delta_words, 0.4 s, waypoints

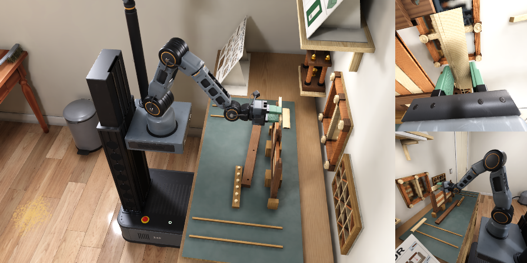R 299 1038 1094, 99 0 -15, 0 -100 0, 35. Base. Camera 1322, -2 72 70, 100 3 0

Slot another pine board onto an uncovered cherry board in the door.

R left 1 down 23 close 10 B500500500
